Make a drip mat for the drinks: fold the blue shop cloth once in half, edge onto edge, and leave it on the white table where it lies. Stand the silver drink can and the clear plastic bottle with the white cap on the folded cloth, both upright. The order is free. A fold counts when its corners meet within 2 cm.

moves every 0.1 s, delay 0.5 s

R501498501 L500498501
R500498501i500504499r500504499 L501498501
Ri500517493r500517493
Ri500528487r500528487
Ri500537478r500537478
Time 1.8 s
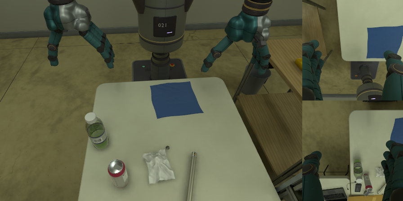C548 R425621414500600500600500507202t500381732i537616735m500616735r463616735e430472508 L585633415500600500400500494202t500620732i537383734m500383734r463383734e592477503

Ri500527482r500527482
Ri500520485r500520485
Ri500511491r500511491
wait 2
Li500497499r500497499
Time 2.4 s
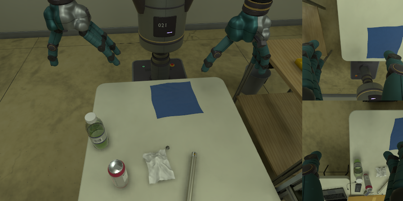C548 R425621414500600500600500507202t500381732i537653715m500616735r463653715e430472508 L585633415500600500400500494202t500620732i537383734m500383734r463383734e592477503

Li500483493r500483493
Li500472487r500472487
Li500462478r500462478
Li500473482r500473482
Li500481485r500481485
Li500490492r500490492
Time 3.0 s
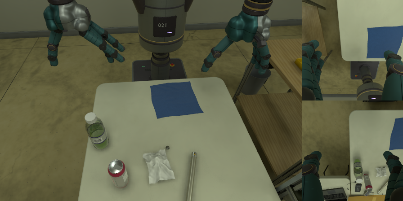C548 R425621414500600500600500507202t500381732i537664707m500616735r463664707e430472508 L585633415500600500400500494202t500620732i537382734m500383734r463382734e592477503

hold
R501498501 Lt500499500m500501500
R505499501500502500500t500506500m500494500 L499499502499502500500t500494500m500506500
R511501502501506500500t500512500m500489500 L497499503499505501500t500488500m500512500
R519504503502510500500m500489500 L496499504498509501500t500489500m500512500
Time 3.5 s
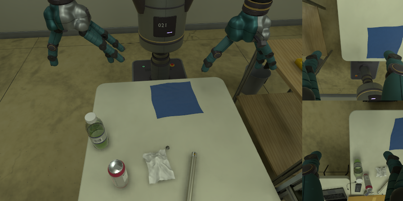C548 R425621414500600500600500507202t500381732i537664707m500616735r463664707e430472508 L585633415500600500400500494202t500620732i537340710m500383734r463340710e592477503

R526505503502514499500t500509499m500489499 L495500505498513501500t500490500m500511500
R532507503503517499500t500507499m500489499 L493501507497515501500t500493500m500511500
R535508503503519499500t500506500m500489500 L492501507497517501500t500494500m500511500
R536509503503519499500t500507500m500488500 L490500507497518502500t500494500m500511500
R537509504503519498500t500508500m500487500 L490500507497518502500t500493499m500511500
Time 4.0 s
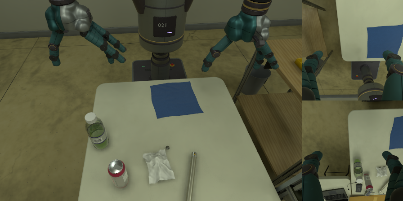C548 R428622414501600501600499500190t500389732i537664707m500608735r463664706e433472506 L585633415500600499400500499190t500611732i537336707m500392735r463336707e593476505

R537510504504519498500t500508500m500488500 L491500508497518502500t500492499m500511500
R536510504503519498500t500508500m500488500 L491501508497518502500t500492499m500511500
R537512504503519498500t500508500m500488500 L490502507497518502500t500492500m500512500
R536513504503519497500t500509500m500488500 L490505507498518502500t500491500m500512500
R535516504503519497500t500509500m500488500 L490507506498518502500t500491500m500512500
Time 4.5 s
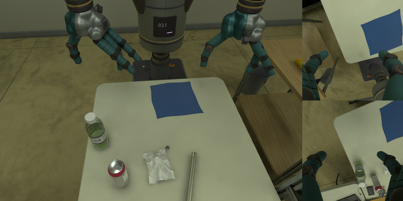C548 R443627415503600505595499470166t500398732i537664706m500593735r463664706e440474502 L580634417497600495404499527165t500601733i537336707m500408735r463336707e596474507

R534518503502519497500t500510500m500488500 L489509506498518503500t500490500m500512500
R533520504502518497500t500510500m500488500e517512486 L489512507497518503500t500490500m500512500
R531521504502517497500t500510500m500488500 L489516507497518503500t500490500m500512500
R528523504502515497500t500511500m500488500 L488520507498518503500t500490500m500512500
R527524503501514497500t500511500m500488500 L487524505499517503500t500490500m500512500
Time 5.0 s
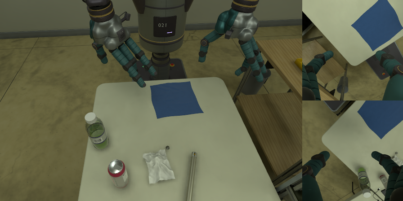C548 R463634416509599509577499437135t500410732i537664706m500573734r463664706e449477496 L575636421492599491419499559137t500590732i537336707m500425735r463336707e601474510

R525525502500513497500t500510500m500488500 L486527504499516503500t500490500m500512500e517528483
R523527503500513497500t500511500m500490500 L487529504499515503500t500489500m500512500e517530482
R521527503500512497500t500511500m500495500 L489530505499513503500t500488500m500505500e514530482
R521527503500511497500t500512500m500496500 L489530504499512503500t500488500m500505500e512530482
R519526503500511497500t500512500m500498500 L489528504499512503500t500488500e510529483
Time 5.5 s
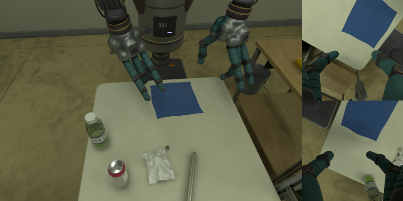C548 R482647417516598510549501413101t500425732i537664706m500554734r463664706e459483488 L568645424484598491448499585102t500575732i537336707m500445735r463336707e609482506

R518524503500511497500t500512500 L490525503499511503500t500488500
R514519503500509498500t500512499 L492520503499508502500t500488500
R511514502500506498500t500502499i500499501m500495499r500499501 L494515503499506502500t500498499m500504499
R507508502499504498500t500508498i500493506m500485497r500493506 L496508502499503501500t500493498i500504503m500514496r500504503
R502502501499502499500t500504500i500501500m500501500r500501500 L499502501499501500500t500496500i500500499m500499500r500500499
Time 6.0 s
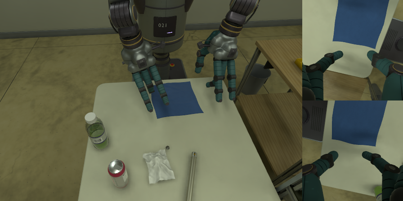C548 R493660418521597508529502404076t500439732i537664706m500543734r463664706e463490483 L562660426478597495470498595077t500561732i537336707m500456735r463336707e615493499

R500498501t500507499i500498502m500495499r500498502 Lt500494499i500502501m500504499r500502501
Rt500502501i500504497m500509502r500504497 Lt500497501i500497498m500492502r500497498
hold
L499499501
hold
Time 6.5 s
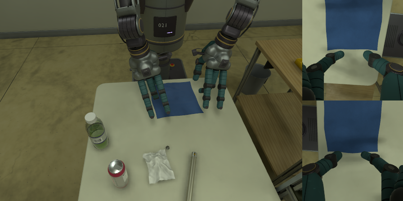C548 R501671418525597506515502401058t500451731i537663708m500537733r463663708e466496478 L558671427474597498485498599059t500550731i537337708m500462734r463337708e618503494

R499497502 L498497502
hold
Li500499499r500499499
hold
hold
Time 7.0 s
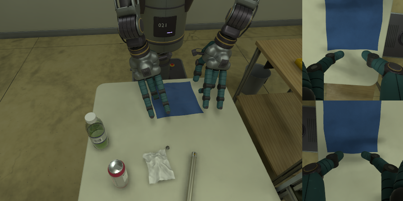C548 R501671418525597505514502401057t500455732i537663708m500541735r463663708e465495478 L558671427474597498485498599057t500544732i537336707m500459734r463336707e617503494

R498509501 L499509501i500498498r500498498
R496520500 L497520501
R495530500 L495530500
R495531500 L496531499
R497525501 L498525501i500497497r500497497
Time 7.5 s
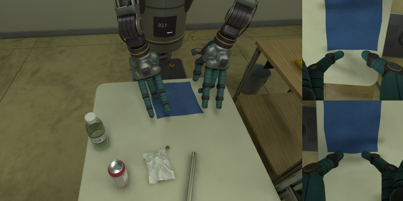C548 R501670418525597505514501401058t500455732i537663708m500542735r463663708e465495479 L558670427474597498485498599057t500544732i537337708m500459734r463337708e617502494

R499517501 L499517502499500500500
R499512502 L500512501
R499511502 L500511501
R500507501 L500506501i500496496r500496496
Lm500498501
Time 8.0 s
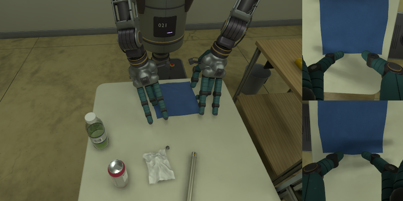C548 R499684418525597506515502401058t500455732i537663708m500542735r463663708e464506473 L556685427474597499485497599057t500544732i537338709m500459734r463338709e615512487

Lm500498501
Rm500502501 Lt500501500
Lm500497501
R499504502 Lm500497502
R499503502
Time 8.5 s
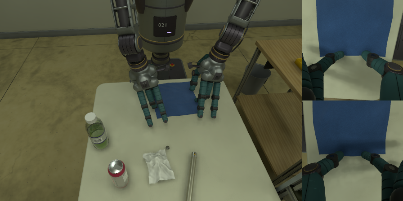C548 R499688418525597505514501401057t500456732i537663708m500541734r463663708e463509471 L556688427474597498485499599056t500544732i537339709m500460734r463339709e615515486

R499502502m500503502 Lm500496502
Lt500501501
Lm500495502
Rm500504502
Rt500503500m500499501 Lt500498501i500497497m500499502r500497497
Rt500505500m500496500 Lt500495500m500503501
Rm500495500 Lm500504501
Rt500505500 Lt500494499m500505500
Rt500505500m500495500 Lt500494500
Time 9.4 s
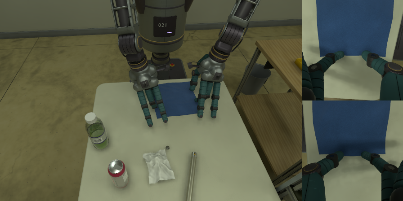C548 R499688418525597505514501401057t500456732i537663708m500540734r463663708e463508471 L556688427474597497485499599056t500544732i537339710m500460734r463339710e615514486

Rt500505500m500495500 Lm500505500
Rt500505500 Lt500495500
Rt500505500m500496500 Lt500495500m500504500
Rt500505500m500496500 Lt500495500m500504501
Rt500505500m500496500 Lt500495500
Rt500505500m500496500 Lt500495500m500504501
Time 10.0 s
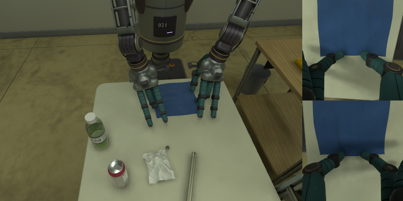C548 R499688418525597505514501401047t500461732i537663708m500537734r463663708e463508471 L556688426474597497485499599049t500540732i537340711m500462734r463340711e615514486

Rt500505500m500496501 Lt500495500m500505500
Rt500505500m500496501 Lt500494500m500505500
Rt500505500m500496501 Lm500505500
Rt500505500m500495500 Lt500495500m500505500
R500503502t500505500m500495500 Lt500494500m500505500
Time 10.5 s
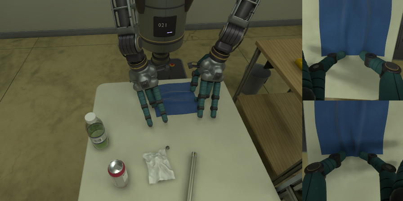C548 R499688418525597505514502401038t500465732i537663708m500531734r463663708e463508471 L556688426474597498485499599041t500536732i537340711m500466735r463340711e615514486

Rt500505500m500494500 Lm500505500
Rt500505500m500495500 Lt500494499m500504500
Rt500505500m500495500 Lt500494499m500504500
Rt500505500m500495500 Lm500504500
Rt500505500m500495500 Lt500495500m500504501
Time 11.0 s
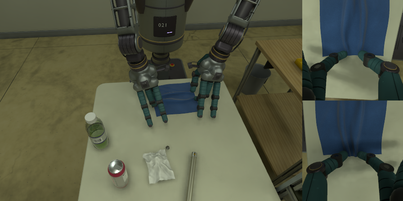C548 R499688418525597505514501401028t500470732i537663708m500527735r463663708e463508471 L556688427474597498485498599033t500532732i537340711m500471734r463340711e615515486

Rt500506500m500495500 Lt500495500m500504500
Rm500495500 Lm500504500
Rt500506500m500495500 Lt500495500m500505500
Rt500506500m500495500 Lt500495500
Rt500506500m500495500 Lm500504500
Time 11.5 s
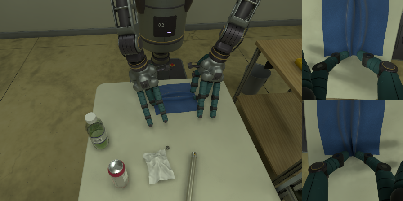C548 R499688419525597506514502401015t500475732i537663708m500519735r463663708e464509471 L556688427474597499485497599021t500527732i537340711m500478734r463340711e615515485

Rt500506500m500495500 Lt500495500m500504500
Rt500506500m500495500 Lt500495500m500504500
Rt500507499m500494499 Lt500495500m500504500
Rt500508499m500497499 Lt500494500m500504500
Rt500511496i500499501m500486494r500499501 Lm500504500
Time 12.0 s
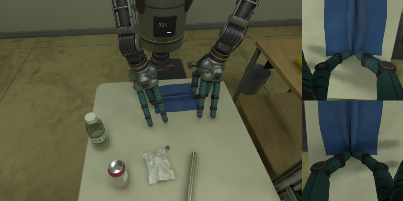C548 R499688419525597506514503401004t500480732i537663708m500512735r463663708e464509471 L556688427474597499485497599013t500524732i537340711m500483734r463340711e615515485

Rt500518492i500495505m500474488r500495505 Lt500494499m500505500
Rt500524488i500489509m500464481r500489509 Lt500494499m500505500
Ri500488509m500465481r500488509 Lm500505500
Ri500490508r500490508 L501505499
Ri500490507r500490507 Lt500494498i500496496m500507497r500496496
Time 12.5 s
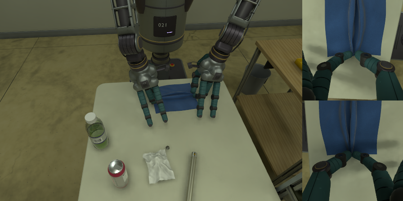C548 R499687419525597506514503401000t500482733i537663708m500510736r463663708e464508471 L556688427474597499485497599004t500521732i537340711m500488734r463340711e615515485

Ri500489507r500489507 Lt500486495i500500499m500519491r500500499
Ri500491506r500491506 Lt500478491i500505504m500530484r500505504
Ri500491506m500466482r500491506 Lt500477489i500508507m500532482r500508507
Ri500491505r500491505 Li500508506r500508506
Ri500495503r500495503 Lt500477490i500506504r500506504
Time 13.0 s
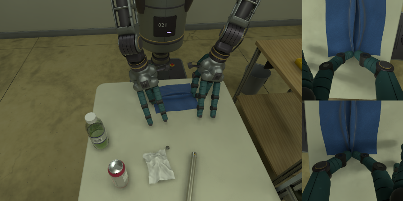C548 R499687419525597506514503401000t500482733i537651718m500509735r463651718e464509471 L556688427474597499485497599000t500520733i537340711m500492735r463340711e615515486

Li500506504r500506504
Ri500497501r500496502 Li500507504m500531483r500507504
Ri500498501r500497501 Li500507505r500507505
Ri500498501 Li500507504r500507504
Ri500497501r500496502 Li500505503r500506503
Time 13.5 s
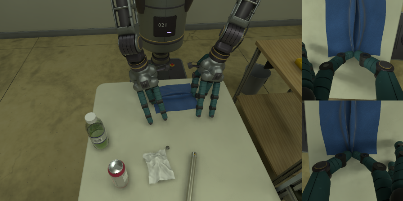C548 R499687419525597506514503401000t500482733i537636727m500509735r463637727e464509471 L556688427474597499485497599000t500519732i537351719m500493734r463351719e615515485

Ri500498501r500494503 Li500500499r500501500
Ri500498501 Li500502501r500504502
Ri500497501 Li500504502r500507503
Ri500498501r500495502 Li500506503
Ri500498500 Lr500507503
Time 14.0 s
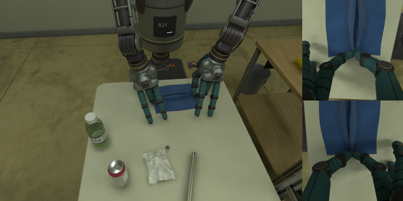C548 R499687418525597506514502401000t500482733i537632729m500509735r463634728e464508471 L556688427474597499485497599000t500519732i537363727m500493734r463361726e615515485

Ri500498501r500495502 Li500504502r500508504
Rr500494502 Li500504502r500509504
Ri500497501
Rr500495502
Li500502500
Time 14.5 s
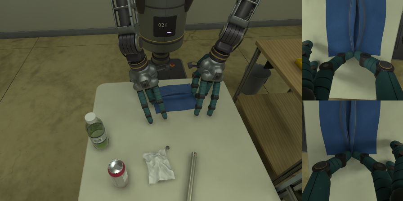C548 R499687418525597505514502401000t500482733i537628731m500509735r463630730e464508471 L556688427474597498485498599000t500519732i537369730m500493734r463366728e615515486

Lr500506503
Li500502500
Li500502501
hold
hold
hold
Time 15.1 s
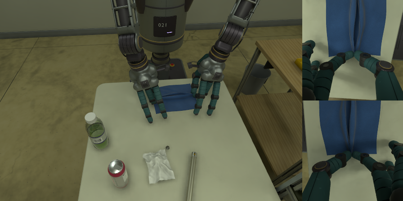C548 R499687418525597505514501401000t500482733i537624732m500509735r463628730e464508471 L556688427474597497485499599000t500519732i537374731m500493734r463370730e614514486

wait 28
R501495496 L501496496
R502486491 L501487491
R503475486 L501475486
R504468484t500520492i500499500m500472486r500497501 L502468484t500479491i500501500m500528485r500502501e506495505
R504465481t500516493i500498501m500477489 L502466481t500482493m500524488
R505467481t500518492i500499500m500474487 L503468480t500480492m500527486
R504469479t500520491i500501500m500471485r500501500e510497502 L503467479t500478491m500530484
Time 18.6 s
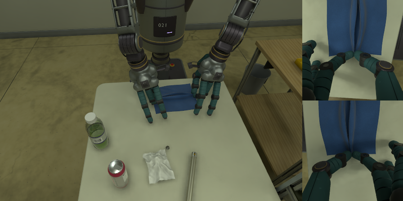C548 R499685416525597505514501401000t500482733i537624732m500510736r463625732e464507472 L556686425474597497485499599000t500519732i537376732m500493734r463375732e614513486

R503469480t500522490m500468483e509497502 L503468481t500477490i500499500m500532483
R502473489t500524489m500465481e505496503 L501473489
R499481501 L499480500r500499500
R497495516 L497495516
R495506527t500522490m500468483 L495507527t500479491i500501500m500529485r500501500
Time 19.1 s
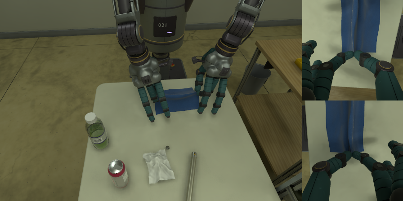C548 R501669406525597505514501401000t500482733i537622733m500510736r463623732e467501475 L558670414474597498485498599000t500519732i537377732m500493735r463377733e616508490

R495514533t500519492i500499500m500473487r500499501 L495514532t500482493i500502500m500524488
R494517533t500517493m500476488r500498501 L494515533t500487495i500503501m500517492r500503501
R494517532t500519492m500472487r500499500 L494517533i500501500m500518491r500501500
R494519531t500521491i500501500m500469485 L495519531m500517492r500499500
R495520529t500520491m500471485 L495520528t500485494i500498500m500520490
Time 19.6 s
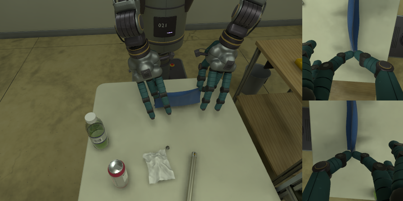C548 R501663408525597505514501401000t500482733i537624733m500510736r463624732e467495479 L557664417474597498485498599000t500519732i537376732m500493735r463376733e616503493

R495521527t500518492i500499500m500474487 L495521526t500483493m500523488r500498499
R495521524t500519492i500499500m500472486 L495521524t500484493i500499500m500522489
R496521521t500518492m500474487 L497521521t500483493m500523488
R497518516t500516493m500477489r500499501 L497518517t500481492m500526487
R497514513t500517493m500475488r500500501 L498514513t500479491m500529485
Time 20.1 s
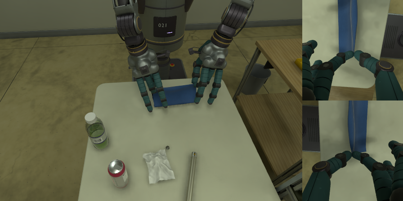C548 R499673425525597504514501401000t500482733i537624733m500510736r463623733e462494479 L555674433474597497485499599000t500519732i537378733m500492735r463377733e615501493

R499507508t500519492i500501500m500472486r500501500 L498507508t500477490i500499499m500532483
Rt500515494i500499501m500479490r500499500 Lt500482492i500501500m500525487r500501501
R500498501t500514495m500480491r500499500 Lt500486494m500520490r500502501
Rt500513495i500499500m500482492 Lt500489496i500502501m500515493
Ri500501499r500501499 Li500500501r500501500
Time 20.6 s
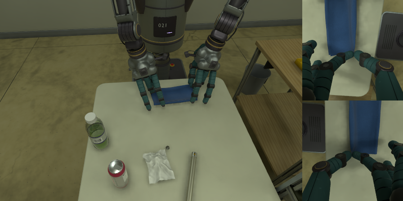C548 R497684434525597505514501401000t500482733i537623733m500510736r463623733e459499477 L553685443474596497485499599000t500519732i537377733m500493735r463376732e612505490

Rr500502499 Li500499500m500516493r500499500
Ri500502499 Lr500498499
L501498501
hold
hold
hold
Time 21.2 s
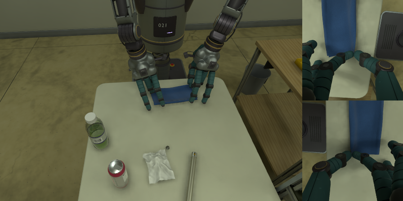C548 R497685435525597505514501401000t500482733i537622733m500510736r463622733e459500476 L553685443474597498485498599000t500519733i537377733m500492735r463378733e612505489

hold
Rt500511496i500505498m500484493r500504498 Lt500490496i500495498m500513494r500496498
Rt500504497i500518491m500496496r500518491 Lt500497498i500480489m500502497r500481491
Rt500495499i500526485m500508498r500526485 Lt500504499i500471483m500490499r500474485
Rt500492499i500529482m500512499r500530482 Lt500506500i500475485m500486500r500471482
Rt500490500i500525482m500513500r500525482 Lt500508500i500479485m500485500r500479485
Rt500494500m500508500 Lt500505500i500485488m500491501r500484488
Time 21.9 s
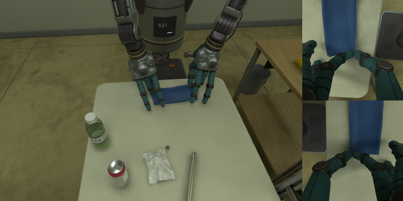C548 R497685435525597505514501401000t500482733i537624732m500510736r463624732e459500476 L553685443474597498485498599000t500519733i537376733m500492735r463376732e612505490

Rt500498500i500508493m500503500 Lt500502500m500497500
Rr500506494
R499493501 L500493501
R499482501m500499500 L500482501
R500470501r500504496 L500470501e507486512
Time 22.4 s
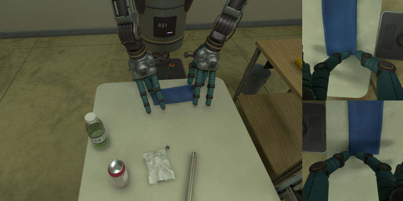C548 R497685435525597505514501401018t500475732i537659711m500522734r463660711e459500476 L553685443474597498485498599018t500525732i537343713m500478734r463342712e612505490

R500461501 L500461501e509480517
R500461501r500504496 L500461501
R500467501r500504496 L499467501
R500479501r500504496 L499479501
R500490499r500504496 L499491501
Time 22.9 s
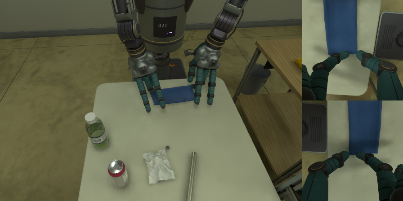C548 R497678435526597505514501401020t500474732i537664707m500523734r463660711e459494480 L553679443474597497485499599021t500526732i537336707m500476734r463336707e613500493

Rr500504496
Rr500504496
Rr500504496 L500498501
Rr500504497
Rr500505496
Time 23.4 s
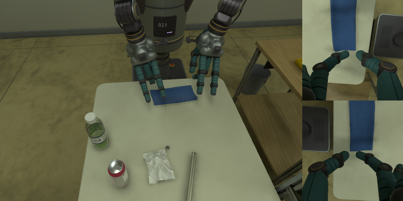C548 R497665435525597504514501401020t500474732i537664706m500523734r463657713e459484487 L553665443474597497485499599021t500526732i537336707m500477734r463336707e615491500

R500498502 L500498501
Rr500506494
Rr500506494
Rr500506494 L499498501
R499499501r500504496
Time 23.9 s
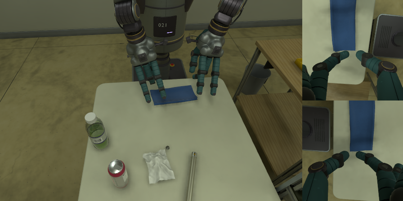C548 R497665435525597505514502401020t500474732i537664706m500523734r463655715e460485487 L553665443474597498485498599021t500526732i537336707m500477734r463336707e615492500

R499497501t500497500m500504500 L501497501t500503500m500497500
R498488500500501500500t500491500m500509500 L511492503t500509500m500492500
R495478496500502500500t500486500m500514500r500504497e501490509 L522485505t500514500m500486500
R486470487499506499500t500483500m500517500e494488511 L534477507t500517500m500483500
R476468478500511498500t500481500m500518500e487490510 L541473509t500519500m500482500
R467468470500514497500t500481500m500519500r500506494e482493508 L545471508t500519500m500482500
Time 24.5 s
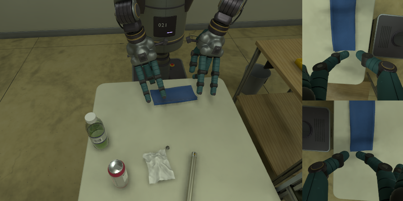C548 R497665435525597505514502401020t500474732i537664706m500523734r463656714e460484487 L553665443474597498485498599021t500526732i537336707m500476734r463336707e616491500

R464469468500515497500t500481500m500519500r500506494 L546472509t500520500m500482500
R462470466499516497500t500484500m500515500r500506494 L546472508t500516500m500485500
R463471466499516497500r500504496 L546471509
R462473466499517497500 L546471509
R462475465498517497500r500504496 L544473508
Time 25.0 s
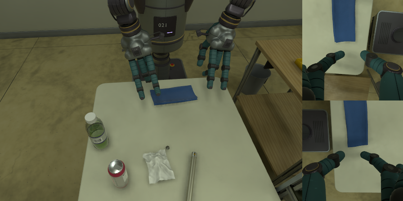C548 R491654430526596502505500400056t500457732i537664706m500541734r463657713e457478492 L566657445474597497486499599056t500543732i537336707m500459734r463336707e624486510

R461477464498517497500r500504497 L536477507
R460480464498517497500 L527482505
R459484463497518497500 L515490503
R459488462497518498500r500506494
R459491462497518498500r500506494 L500499501
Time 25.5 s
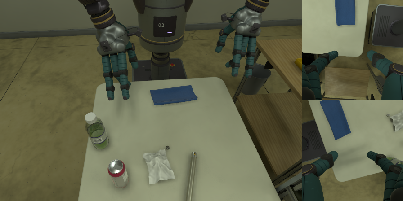C548 R470637410531595492473501404096t500436732i537664706m500561734r463655715e447476497 L593641449474597497485500599096t500564732i537336707m500439735r463336707e635478532

R459493462496518498500r500506494
R460494463496518498500r500504496
R463494465496517498500
R470496472496514499500r500504497
R478497480496511500500r500504497
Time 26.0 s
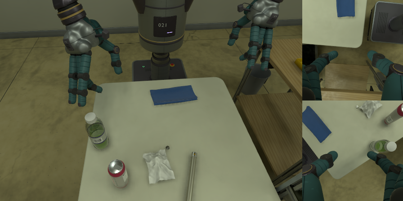C548 R451629392531593481446501416097t500436732i537664706m500561734r463658712e442479495 L603635451474596497485499599097t500564732i537336707m500439734r463336707e637476536

R489497490
Rr500506494
Rr500506495
R501499502
hold
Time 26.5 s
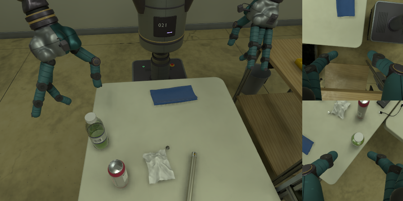C548 R431627373528591470424502435097t500436732i537664706m500561734r463655715e437487490 L603635451474597498485498599097t500564732i537336707m500439734r463336707e636476536

hold
L500499501
R501499500
L500499501
hold
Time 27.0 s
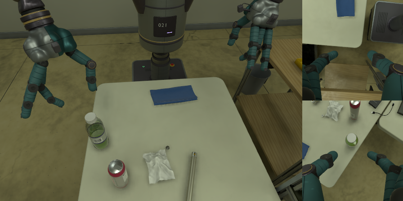C548 R428627371525591466421500439097t500436732i537664706m500561734r463664707e437487490 L603635451474597498485498599097t500564732i537336707m500439734r463336707e637476536

hold
hold
R504507498e506510491
R510517494
R515530490
R514536487500501500500
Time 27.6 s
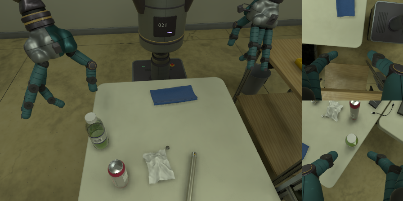C548 R428627370525591466421499439097t500436732i537664706m500561734r463664707e437488489 L603635451474597498485498599097t500564732i537336707m500439734r463336707e637477536

R514540486
R513539486
R511538487
R510534489
R508527491
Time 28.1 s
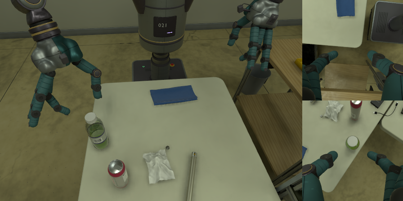C548 R432636367526591467421500439097t500436732i537664706m500561734r463664707e439493485 L603635451474597498485498599097t500564732i537336707m500439734r463336707e636477536

R506518493
R503508497
R501501500
hold
hold
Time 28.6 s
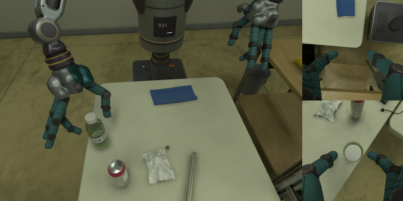C548 R438658359526591468421501439097t500436732i537664706m500561734r463664707e441511473 L603635451474597498485498599097t500564732i537336707m500439734r463336707e636476536

hold
R500499501
Rt500505500m500495500
hold
Rt500505500m500495500
